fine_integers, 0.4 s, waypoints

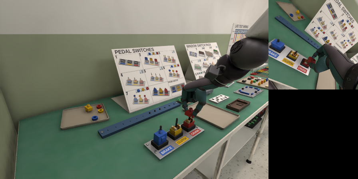R 335 -282 81, 1 -1 -100, 93 -38 1, 7, tips 15 32 124, 15 63 125, 7 45 63, -10 42 56, -22 42 51. Base. Camera 265 191 330, 50 -78 -36, -84 -54 0
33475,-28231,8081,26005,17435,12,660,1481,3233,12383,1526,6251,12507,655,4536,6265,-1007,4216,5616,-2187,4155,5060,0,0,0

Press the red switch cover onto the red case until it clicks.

33475,-28224,6863,26006,17434,6,0,1914,6564,10814,2222,2944,10905,652,4538,6258,-1060,4168,5685,-2148,4158,5046,0,5,0
